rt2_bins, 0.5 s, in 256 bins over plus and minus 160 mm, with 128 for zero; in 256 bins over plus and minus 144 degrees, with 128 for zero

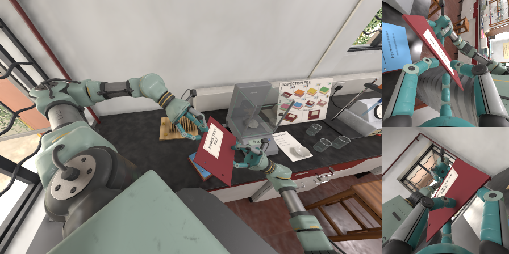R 422 140 1120, -36 81 47, -19 43 -88, 58, tips 0 16 131, 39 29 147, -38 29 147. L 341 245 1188, 22 -81 -54, 22 -50 84, 29, tips 0 20 147, 21 -11 147, -21 -10 147. Base. Head 43 45. Camera 85 59 1529, 51 48 -71, 68 -73 0

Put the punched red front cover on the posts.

0 144 130 89 121 126 118 178 128 128 128 128 128 128 128 128 128 125 153 99 141 136 130 212 128 128 128 126 127 128 130 127 128 128 128 128 128 128
